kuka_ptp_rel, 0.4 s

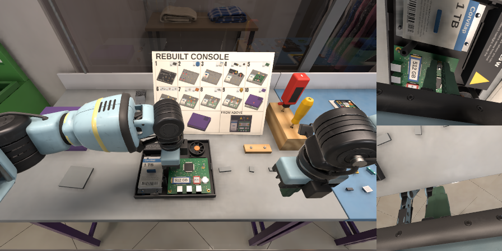R joints 136 57 -125 140 -91 72 77, 323 -239 112, 0 0 -100, 2 -100 0, 0. L joints 95 21 -89 102 75 -89 -8, 436 47 37, 0 0 -100, 100 2 0, 10. Torso joints 457. Base. Head 0 47. Camera 162 0 522, 68 0 -74, 0 -100 0

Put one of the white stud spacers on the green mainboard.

R: GRIP(1.8)
L: PTP_REL {A1 -0.65, A2 -0.10, A3 -0.43, A4 -0.48, A5 -0.71, A6 0.57, A7 -0.23}
L: GRIP(25.3)
